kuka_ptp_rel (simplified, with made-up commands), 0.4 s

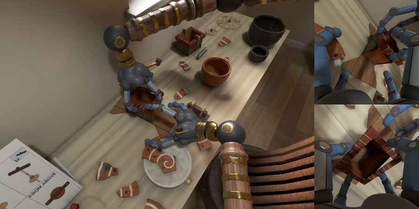R joints 20 71 -87 64 84 -92 -34, 741 -71 113, -26 6 -96, 22 98 1, 110, tips 0 -63 179, 78 3 178, 0 67 178, -79 3 178. L joints 51 51 -122 121 -17 -71 -99, 636 19 95, 83 -19 -52, 51 -11 85, 171, tips 0 95 179, 95 0 179, 1 -96 178, -95 0 179. Torso joints 411. Base. Camera 546 334 720, 17 -53 -83, -96 -29 -2

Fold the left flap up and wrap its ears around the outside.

R: PTP_REL {A1 0.08, A2 0.00, A3 -0.01, A4 0.18, A5 -0.02, A6 -0.01, A7 0.10}
R: GRIP(94.6)
L: PTP_REL {A1 0.53, A2 0.00, A3 0.01, A4 1.11, A5 -0.71, A6 -0.39, A7 -0.67}
L: GRIP(160.9)
L: SET_middle({middle_x -0.9, middle_y 1.2, middle_z 0.7})
